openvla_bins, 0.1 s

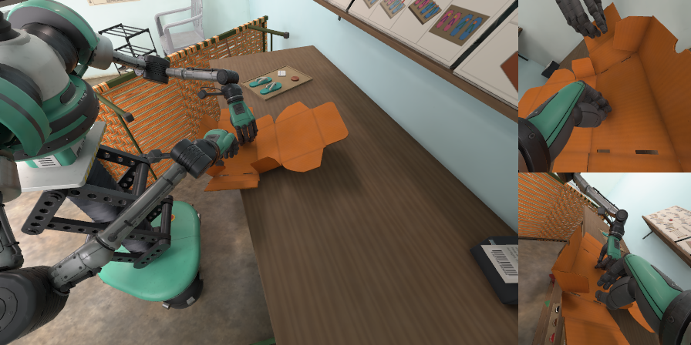R -108 -47 667, 16 39 91, 8 -92 39, 7, tips 15 28 124, 21 50 126, 4 50 125, -12 51 122, -28 53 109. L -62 -114 843, 11 73 68, -35 -61 71, 0, tips 14 -54 119, 22 -54 125, 5 -42 118, -13 -55 121, -27 -57 109. Base. Camera 1369, -4 -66 -75

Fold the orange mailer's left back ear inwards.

135 126 144 119 138 138 2 128 129 128 128 128 128 128 128 128 128 128 128 128 128 128 128 128 128 128 128 128 1 128 128 128 128 128 128 128 128 128 128 128 128 128 128 128 128 128 128
